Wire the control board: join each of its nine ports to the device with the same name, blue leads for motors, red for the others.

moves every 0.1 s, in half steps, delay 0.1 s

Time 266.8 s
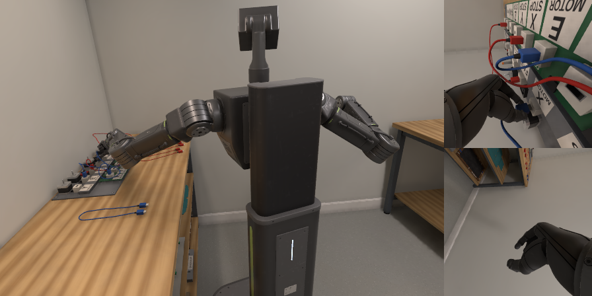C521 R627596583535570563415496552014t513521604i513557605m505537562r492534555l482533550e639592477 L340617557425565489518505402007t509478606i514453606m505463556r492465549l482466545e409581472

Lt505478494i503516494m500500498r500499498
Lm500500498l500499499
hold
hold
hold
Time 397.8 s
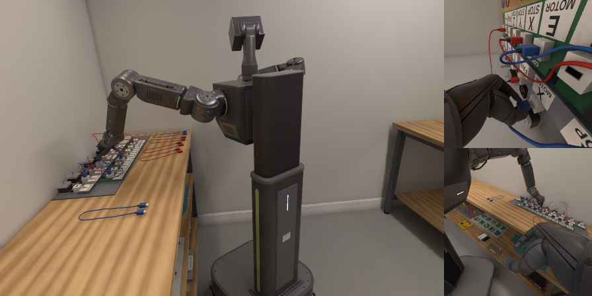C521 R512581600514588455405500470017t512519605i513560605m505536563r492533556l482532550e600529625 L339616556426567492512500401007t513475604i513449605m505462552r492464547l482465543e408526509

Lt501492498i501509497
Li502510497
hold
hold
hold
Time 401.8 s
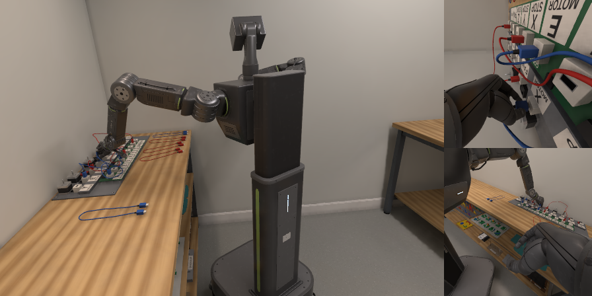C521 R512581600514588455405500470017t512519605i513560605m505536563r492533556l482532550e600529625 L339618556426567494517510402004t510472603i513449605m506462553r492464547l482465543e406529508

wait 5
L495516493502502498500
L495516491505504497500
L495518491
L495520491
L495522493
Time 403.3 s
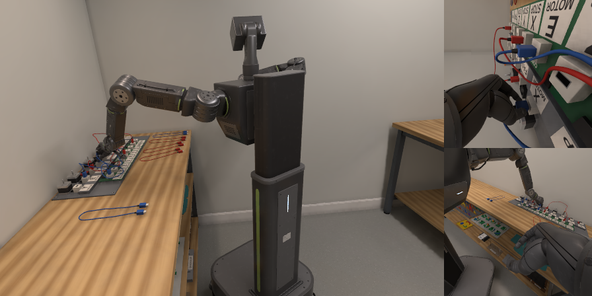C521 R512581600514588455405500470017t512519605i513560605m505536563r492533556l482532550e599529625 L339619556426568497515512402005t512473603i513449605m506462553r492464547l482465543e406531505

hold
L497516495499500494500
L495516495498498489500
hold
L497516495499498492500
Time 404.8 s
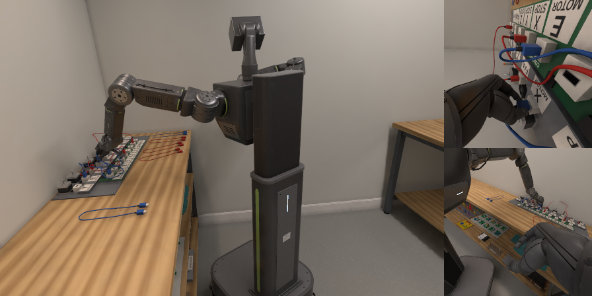C521 R512581600514588455405500470017t512519605i513560605m505536563r492533556l482532550e600529625 L339618556430571496516511402005t514473604i514449605m506462553r492464547l482465543e406529504

hold
hold
Lt504484494i503518493
Lt499500500i500501500
Lt500501500i499499500
Lt500502500i498499500
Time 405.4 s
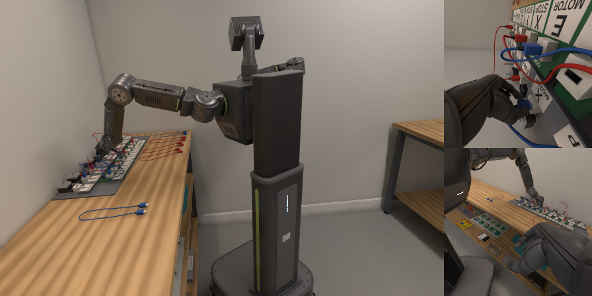C521 R511581600514588455405500470017t512519605i513560605m505536563r492533556l482532550e600529625 L338617556430571496516511402006t515474604i517448606m506462553r492464547l482465543e406529503

Lt501502500i499499499
Lt500503500i499499499
Lt499506500i498494499m500501503r500501503l500500502
Lm500500505l500501503
Lm500500505r500502506l500502505
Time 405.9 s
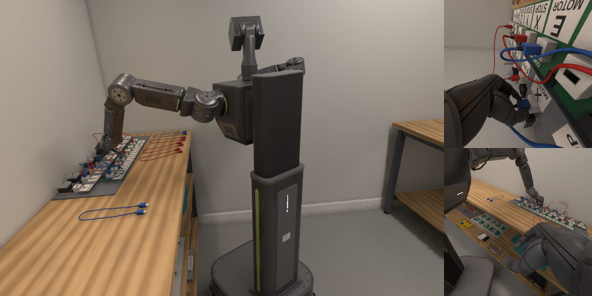C521 R511581600514588455405500470017t512519605i513560605m505536563r492533556l482532550e600529625 L338618555430571496517511402012t514478604i514444605m506462554r492464547l482465543e406529504

Lt499501500i500499500m500500505r500501504l500501503
Lm500501504r500500502l500500503
Lm500501503r500500502
L512486500
L532466501r500500502l501500501
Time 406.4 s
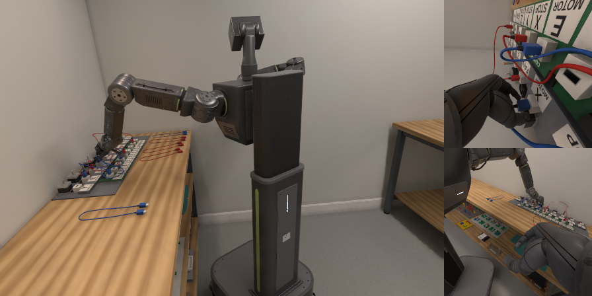C521 R511581600514588455405500470017t512519605i513560605m505536563r492533556l482532550e600529625 L339618555430571496517511402017t513481604i513440605m506463561r492466553l482467548e406529504

L551444500500504500500l501501501
L563426498500512500500r500500501l500500501
L572412494500522500500l500500501
L581398489500532500500
L594398483500540500500
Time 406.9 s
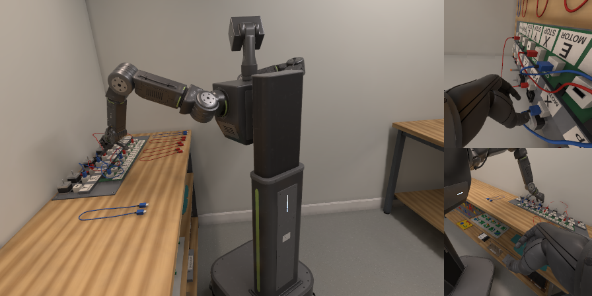C521 R512581600514588455405500470017t512519605i513560605m505536563r492533556l482532550e600529625 L349606556430571501510511401017t513481604i513440605m506464562r492466555l482467550e412515496

L611408480500542500500
L625428478499542496500e552460385
L635448478500536490500e550472395
L621468482497528479500e540490407
L592484485497516469500e525512423
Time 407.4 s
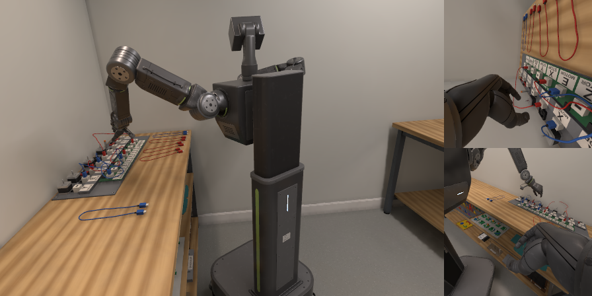C521 R512581600514588455405500470017t512519605i513560605m505536563r492533556l482532550e600529625 L369591553433572518486511402017t513481604i513440605m506464562r492466555l482467550e420506479

L559496489495506459500
L536504492494498452500
L525506494494496452500
L523506494494494452500
L523506496494494452500
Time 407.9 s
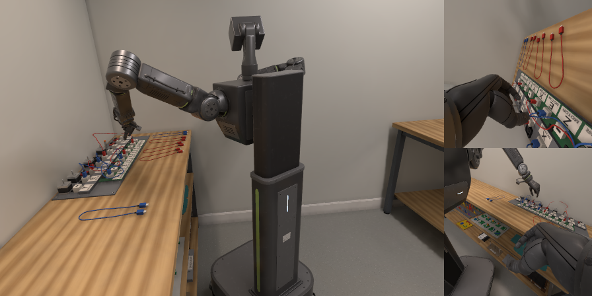C521 R511581600514588455405500470017t512519605i513560605m505536563r492533556l482532550e600529625 L383590550458589518484512402017t513481604i513440605m506464562r492466555l482467550e422513464

L525506496494494452500e486540486
L523506496494494452500e485538491
L523506494496496453500e485538493
L523506494496496453500e483546491
L523506494496494453500e483550493
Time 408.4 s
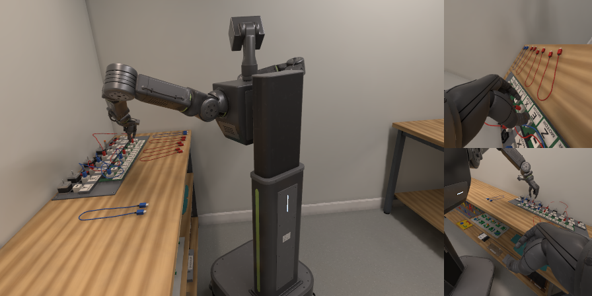C521 R511581600514588455405500470017t512519605i513560605m505536563r492533556l482532550e600529625 L388592550488598513492512401017t513481604i513440605m506464562r492466555l482467550e419521461

L521508493494494452500e483552495
L521510493494494452500e482556497
L521510493494494452500e482558499
L521510493494494452500
L524510492494494452500
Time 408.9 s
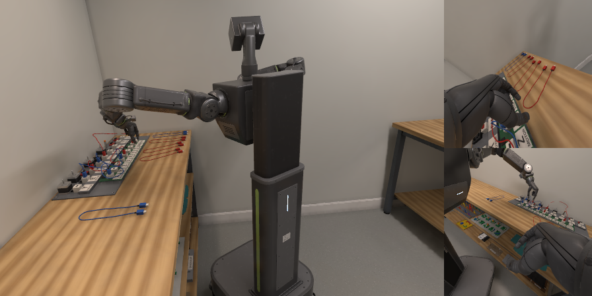C521 R511581600514588455405500470017t512519605i513560605m505536563r492533556l482532550e600529625 L393594548520598509500510400017t513481604i513440605m506464562r492466555l482467550e416532460

L524510492494494452500
L523510494494494452500
L523510494494496452500
L521510493495496455500
L521512493495496459500
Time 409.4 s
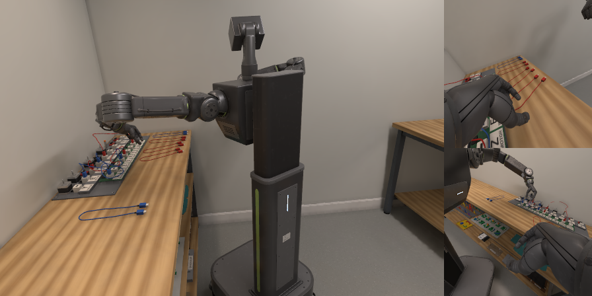C521 R511581600514588455405500470017t512519605i513560605m505536563r492533556l482532550e600529625 L398596547548588507506505400017t513481604i513440605m506464562r492466555l482467550e414540461

L519510493496496465500
L517508495497496469500
L513504494498496477500
hold
hold
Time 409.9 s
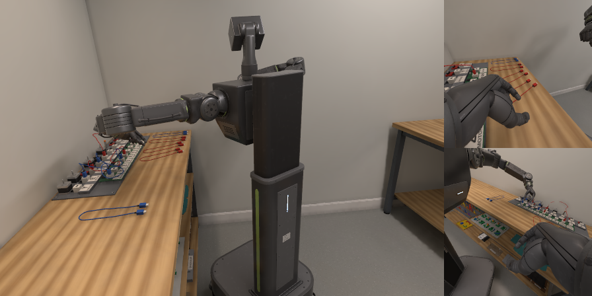C521 R511581600514588455405500470017t512519605i513560605m505536563r492533556l482532550e600529625 L401597547568573506509500400017t513481604i513440605m506464562r492466555l482467550e413549461

hold
hold
B498501500
B492505500
B482510500
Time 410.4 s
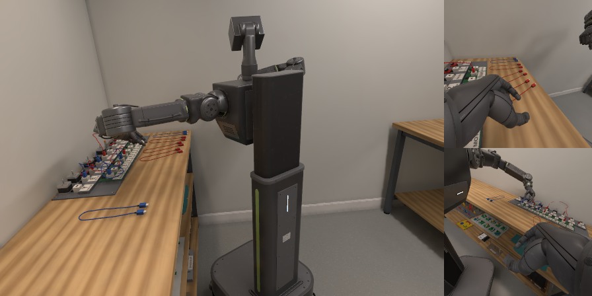C521 R511582599514588454405500470017t512519605i513560605m505536563r492533556l482532550e600529624 L402597546569572506510499400017t513481604i513440605m506464562r492466555l482467550e413549460

B472516500
B463521500
L504498490 B455526500
B449530500
B444532500
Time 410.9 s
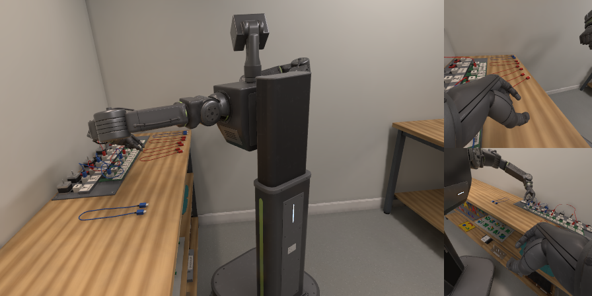C521 R514581576514588455405500470017t512519605i513560605m505536563r492533556l482532550e602529602 L404597523569572506509500400017t513481604i513440605m506464562r492466555l482467550e415549438

B441534500
B438535501
B438536501
B439535500
B443533500
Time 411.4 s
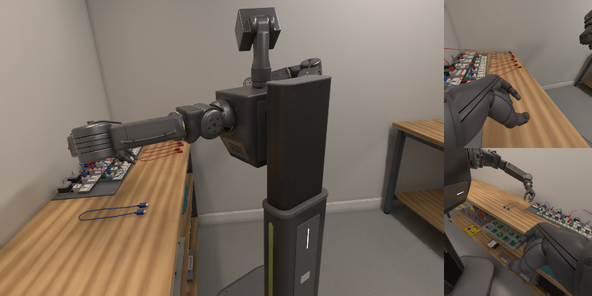C521 R516581543514588455405500470017t512519605i513560605m505536563r492533556l482532550e604529573 L406597490569572507510500400017t513481604i513440605m506464562r492466555l482467550e417549409

B447530500
B454527500
B461523500
B469518500
B478512500
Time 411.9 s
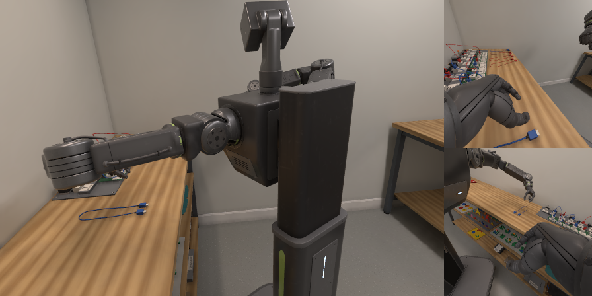C521 R518581515514588455405500470017t512519605i513560605m505536563r492533556l482532550e606529543 L409597462569572507510500400017t513481604i513440605m506464562r492466555l482467550e420550379

B488507500
hold
hold
hold
hold
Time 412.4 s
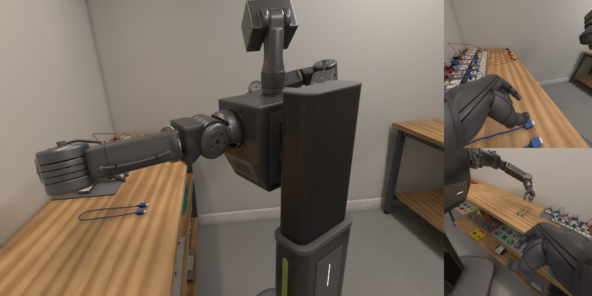C521 R518582511514588455405500470017t512519605i513560605m505536563r492533556l482532550e606529536 L409597457569572506510500400017t513481604i513440605m506464562r492466555l482467550e420550372

hold
hold
hold
hold
L502530502
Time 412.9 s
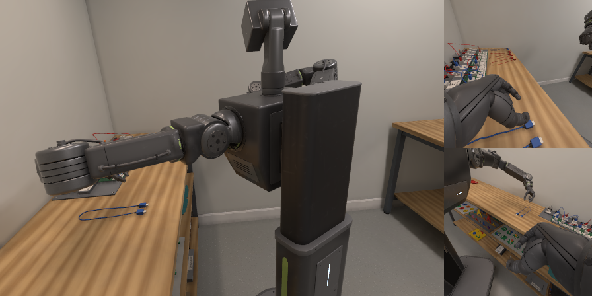C521 R518581510514588455405500470017t512519605i513560605m505536563r492533556l482532550e606529536 L409597457569572507510500400017t513481604i513440605m506464562r492466555l482467550e420549372

L501562504500502500500
L501592504
L501600506
L501592506500502502500
L503576507500502502500
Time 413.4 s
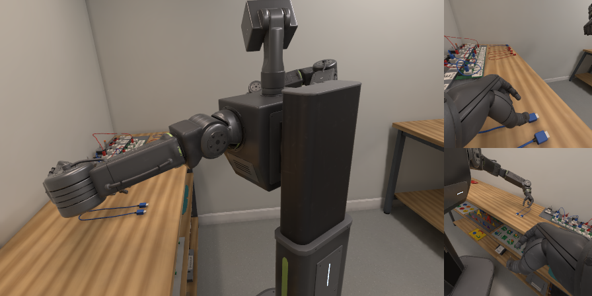C521 R518581510514588455405500470017t512519605i513560605m505536563r492533556l482532550e607529536 L408613458570571506509500400017t513481604i513440605m506464562r492466555l482467550e421566374

L503550505
hold
hold
hold
hold
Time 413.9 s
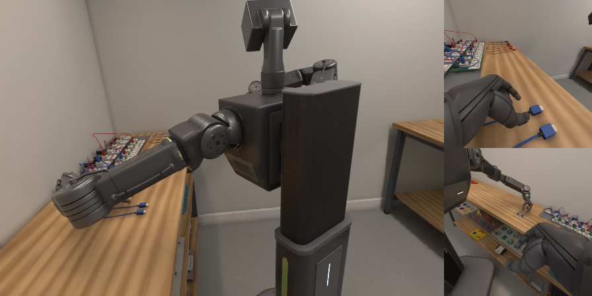C521 R518581510514588455405500470017t512519605i513560605m505536563r492533556l482532550e607529536 L409619459569572505508500400017t513481604i513440605m506464562r492466555l482467550e422571376

L520516499
L538534500
L548544502502498500500
L544540501
L530526501
L518516499500500500500
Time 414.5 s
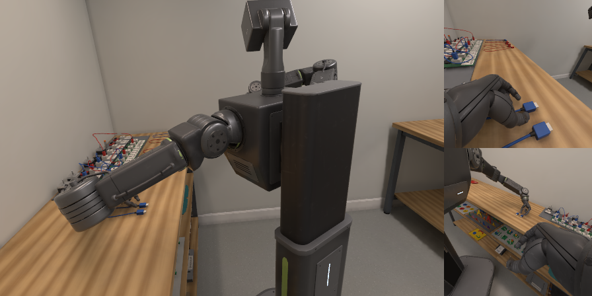C521 R518581510514588455405500470017t512519605i513560605m505536563r492533556l482532550e607529536 L414625459569572506509500400017t513481604i513440605m506464562r492466555l482467550e423572375

hold
hold
hold
hold
L506498499t500497500i500504500
L508498499
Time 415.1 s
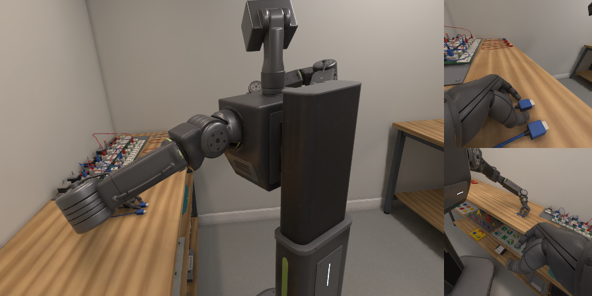C521 R518581510514588455405500470017t512519605i513560605m505536563r492533556l482532550e606529536 L416627459569572506509500400016t513481604i513441605m506464562r492466555l482467550e423573374

Li500504500
Lt500497500i500504500
Li500504500
Lt500497500i500504500
Lt499497500i500504500
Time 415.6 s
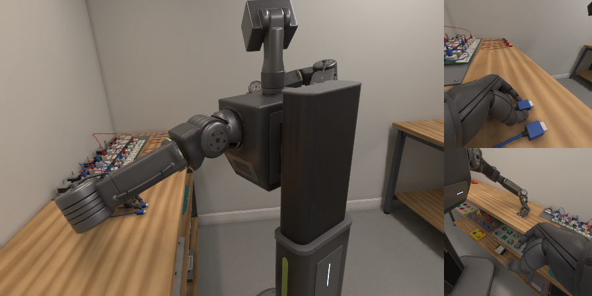C521 R518581511514588455405500470017t512519605i513560605m505536563r492533556l482532550e606529536 L417627459569572506509500400009t513477604i513446605m506464562r492466555l482467550e423572374

L502494500i500504500
L502476500t500498500i500503499
L502454500t501494498i501507497m500500498r500500498l500500498
L502438498t501490497i501509496m500500497
L502434498t501494498i501505498r500500497l501500498
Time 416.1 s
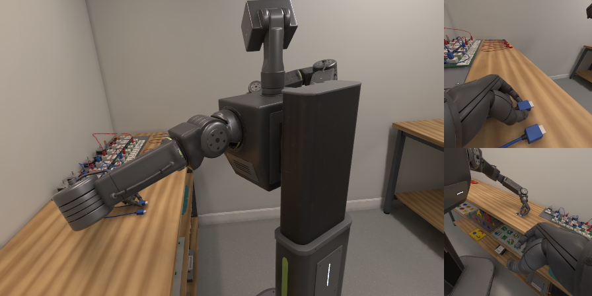C521 R518581511514588455405500470017t512519605i513560605m505536563r492533556l482532550e606529536 L417623460569572506509500400007t513476604i513449605m506463561r492466554l482467549e423570373

L502452498t500497500i500502500m500500497l501500498
Lr500500498
Lm500500498l500500498
Lt501495499i501505499r500499499
hold
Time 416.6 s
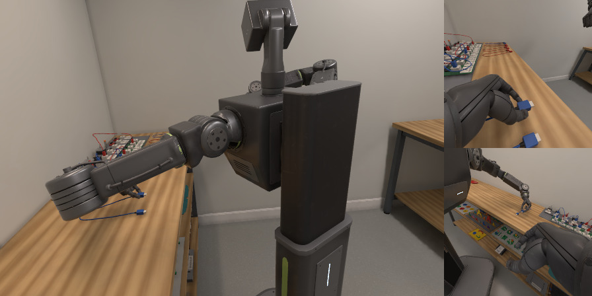C521 R518581511514588455405500470017t512519605i513560605m505536563r492533556l482532550e606529536 L417616460569572506509500400007t513476604i513448605m506463557r492466551l482467546e422563372

hold
L487484506498500512500
L471468513498500526500
L456452521497500540500
L449446526496500548500
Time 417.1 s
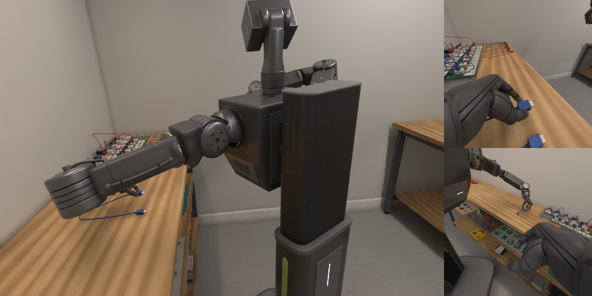C521 R518581510514588455405500470017t512519605i513560605m505536563r492533556l482532550e606529536 L413613461561579505508500400007t513476604i513449605m506463557r492465551l482467546e421561373

L445442527495500552500
L444442529497500552500
L442442529497500552500
L442442529497500552500
L440446531497500552500
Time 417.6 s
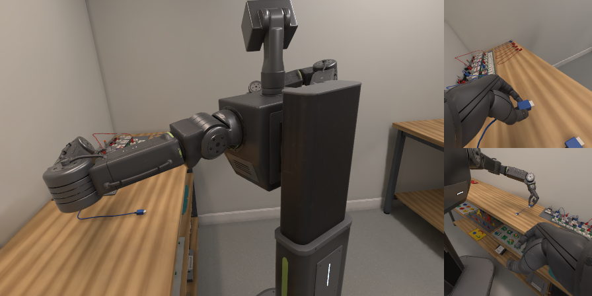C521 R518581510514588455405500470017t512519605i513560605m505536563r492533556l482532550e606529536 L401602467530595503508500400007t513476604i513448605m506463557r492465551l482467546e419561376

L440452533497500552500t500494499i500505499l500499500
L436460534495500554500
L433468535495500554500t501493498i501507498r499500499
L429476537495500554500t501493498i501508498m500500499l500500499
L424486540497500552500t501492498i502509497m500499498r500499498
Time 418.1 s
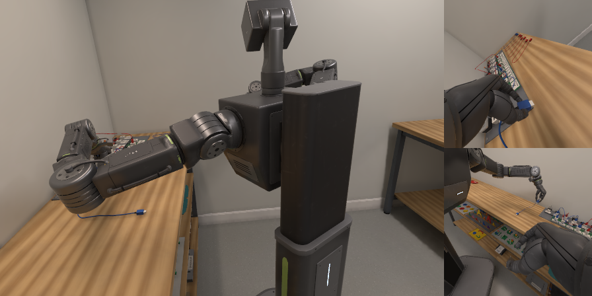C521 R518581511514588455405500470017t512519605i513560605m505536563r492533556l482532550e607529536 L388595473498600500508500400006t513475604i513448606m506463557r492465550l482466546e417565382

L418496541497500552500t501491498i502510497m500500498l500500498
L414504542497500554500t501490497i502511496m500500498r500499498
L410514544497502554500i501510497m500499498r500499498l500499499
L407522545495502554500t500489497l500499499
L405526547495502554500
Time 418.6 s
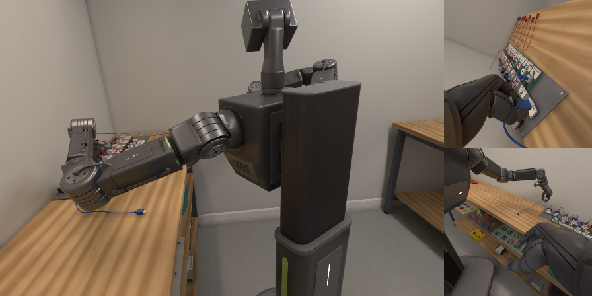C521 R518581511514588455405500470017t512519605i513560605m505536563r492533556l482532550e607529536 L369595482464593498507501400007t514475604i513449605m506462553r492464548l482465543e416571393

L405530547495500554500
L407532547497500554500
L412538544498500550500
L427550536497502542500
L445564525497502532500
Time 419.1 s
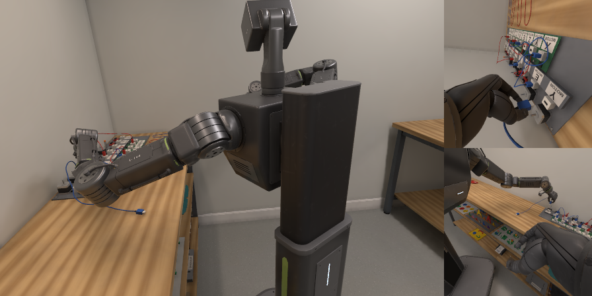C521 R518581511514588455405500470017t512519605i513560605m505536563r492533556l482532550e607529536 L349600491434575496507501400007t513475604i513449606m506462553r492464547l482465543e416577405

L467570513498500522500
L485568504
L498552500
L500532498t500492498i501509497
Lt500495499i501506498
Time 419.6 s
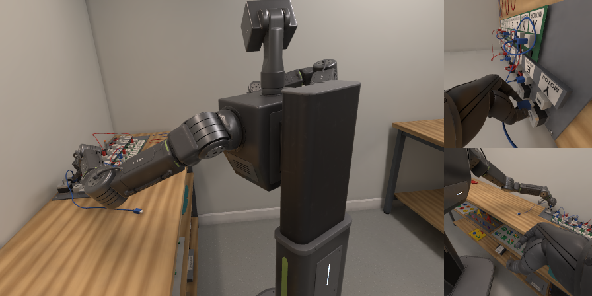C521 R518581511514588455405500470017t512519605i513560605m505536563r492533556l482532550e607529536 L343612494426567495507501400007t513475604i513449606m506462553r492464547l482465543e418582411

Lt500496499i501505499m500501502r500501501l501501501
Lr500501502l501501502
Lm500501503r500501502
Lr500501502
hold
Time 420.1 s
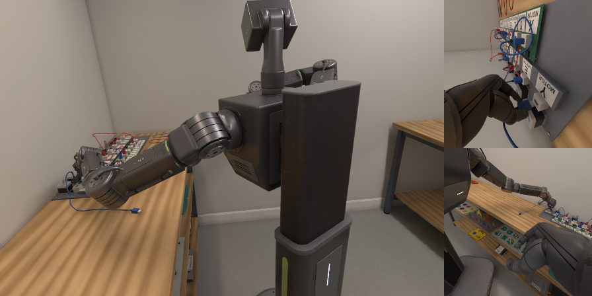C521 R518581511514588455405500470017t512519605i513560605m505536563r492533556l482532550e607529536 L343613494426567495507501400007t513475604i513448606m506463556r492465549l482466545e418583411

hold
hold
hold
hold
hold
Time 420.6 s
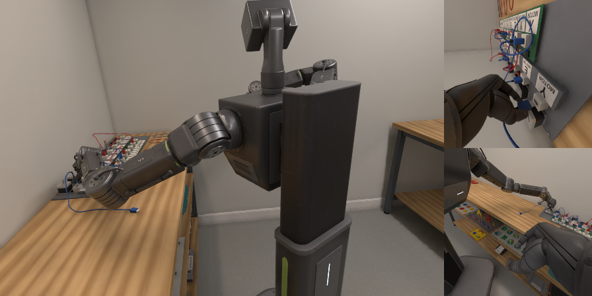C521 R518581511514588455405500470017t512519605i513560605m505536563r492533556l482532550e607529536 L343613494426567495507501400007t513475604i513448606m506463556r492465550l482466545e418583411

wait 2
L502500498501502504500
L502504500503502507500
L502508500
L502508500
L502508498
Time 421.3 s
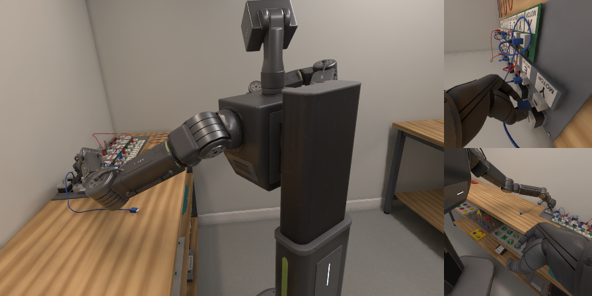C521 R518581511514588455405500470017t512519605i513560605m505536563r492533556l482532550e607529536 L343614494424565497506502400007t513475604i513448606m506463556r492465550l482466545e419584411

L502506498500502502500
L503504496500512500500
L503504496500518500500
L502502498500508500500
L500502500500492500500t501495499i501506498l500500501
